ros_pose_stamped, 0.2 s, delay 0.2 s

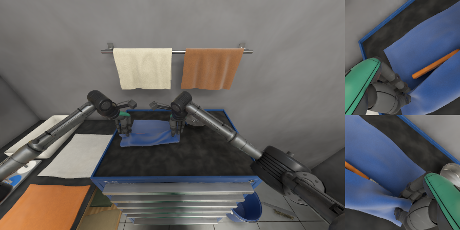R 498 -4 151, -27 7 -96, 96 1 -27, 3, tips 16 40 122, 21 57 124, 5 59 124, -12 55 121, -28 57 110. L 494 216 164, -24 -7 -97, -97 1 24, 0, tips 15 -38 125, 21 -49 125, 5 -48 125, -12 -47 122, -28 -49 110. Base. Head 0 36. Camera 101 0 578, 79 0 -61, 0 -100 0
right_pose: {position: {x: 0.4985, y: -0.0039, z: 0.1515}, orientation: {x: -0.701, y: -0.700, z: 0.073, w: 0.119}}
right_gripper: {position: 0.0028}
right_thumb: {thumb_x: 0.0162, thumb_y: 0.0401, thumb_z: 0.1222}
right_index: {index_x: 0.0209, index_y: 0.0568, index_z: 0.1242}
right_middle: {middle_x: 0.0045, middle_y: 0.0589, middle_z: 0.1240}
right_ring: {ring_x: -0.0121, ring_y: 0.0552, ring_z: 0.1212}
right_little: {little_x: -0.0275, little_y: 0.0570, little_z: 0.1095}
left_pose: {position: {x: 0.4937, y: 0.2162, z: 0.1642}, orientation: {x: 0.700, y: -0.702, z: -0.062, w: 0.113}}
left_gripper: {position: 0.0000}
left_thumb: {thumb_x: 0.0148, thumb_y: -0.0381, thumb_z: 0.1249}
left_index: {index_x: 0.0214, index_y: -0.0491, index_z: 0.1253}
left_middle: {middle_x: 0.0048, middle_y: -0.0478, middle_z: 0.1253}
left_ring: {ring_x: -0.0124, ring_y: -0.0468, ring_z: 0.1219}
left_little: {little_x: -0.0280, little_y: -0.0485, little_z: 0.1095}
base: {forward: 0.0000, left: 0.0000, turn_left: 0.000}
head: {pan: -0.001, tilt: 0.629}

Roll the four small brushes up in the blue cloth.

right_pose: {position: {x: 0.4997, y: -0.0038, z: 0.1517}, orientation: {x: -0.700, y: -0.698, z: 0.081, w: 0.127}}
right_gripper: {position: 0.0001}
right_thumb: {thumb_x: 0.0162, thumb_y: 0.0421, thumb_z: 0.1217}
right_index: {index_x: 0.0208, index_y: 0.0544, index_z: 0.1234}
right_middle: {middle_x: 0.0045, middle_y: 0.0586, middle_z: 0.1239}
right_ring: {ring_x: -0.0121, ring_y: 0.0551, ring_z: 0.1212}
right_little: {little_x: -0.0279, little_y: 0.0577, little_z: 0.1095}
left_pose: {position: {x: 0.5052, y: 0.2157, z: 0.1651}, orientation: {x: 0.699, y: -0.701, z: -0.071, w: 0.123}}
left_gripper: {position: 0.0002}
left_thumb: {thumb_x: 0.0173, thumb_y: -0.0614, thumb_z: 0.1154}
left_index: {index_x: 0.0195, index_y: -0.0358, index_z: 0.1196}
left_middle: {middle_x: 0.0049, middle_y: -0.0423, middle_z: 0.1223}
left_ring: {ring_x: -0.0124, ring_y: -0.0467, ring_z: 0.1219}
left_little: {little_x: -0.0279, little_y: -0.0485, little_z: 0.1095}
base: {forward: 0.0002, left: 0.0000, turn_left: 0.000}
head: {pan: -0.003, tilt: 0.629}
